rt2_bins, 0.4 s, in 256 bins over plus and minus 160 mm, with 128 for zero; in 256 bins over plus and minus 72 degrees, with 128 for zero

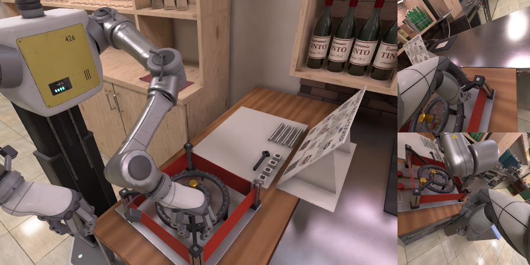R 487 -323 221, 0 0 -100, 85 53 0, 32, tips 15 27 134, 26 76 135, 7 75 135, -11 43 71. L 689 -163 132, 8 -5 -100, -82 -58 -4, 22, tips 15 -31 134, 26 -69 135, 7 -69 135, -11 -44 66. Base. Camera 895 -445 676, -43 69 -58, 86 50 -5

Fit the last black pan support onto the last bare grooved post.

0 128 128 128 128 128 128 174 128 128 128 128 128 128 128 128 128 128 128 128 128 143 149 128 128 125 201 128 128 128 128 128 128 128 128 128 128 128 130 128 128 128
